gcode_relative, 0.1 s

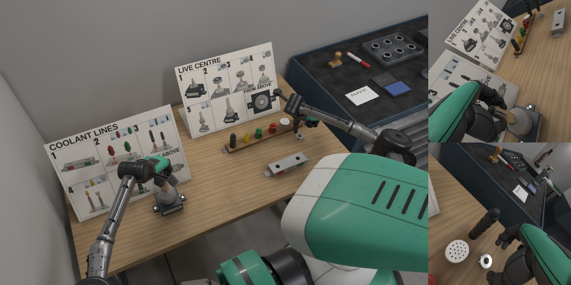R 563 -344 927, -1 0 -100, 18 -98 0, 49, tips 15 15 125, 24 78 125, 6 79 125, -10 41 66, -21 39 60. L 499 253 1014, -1 1 -100, -74 67 1, 11, tips 12 -33 123, 24 -60 125, 4 -59 124, -10 -40 59, -21 -39 54. Base. Camera -101 337 1932, 57 -25 -78, -42 -91 -1

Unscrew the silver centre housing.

T1 G91 G1 X0.0 Y0.0 Z0.0 A0.0 B0.0 C0.0 S48.6
T2 G91 G1 X0.3 Y-0.8 Z0.2 A0.0 B-0.2 C9.3 S0.0
T2 M100 (thumb) -0.5 4.1 2.1
T2 M100 (index) 0.8 -1.9 0.1
T2 M100 (middle) 0.1 -2.5 0.9
T2 M100 (little) -0.4 -0.8 -1.1
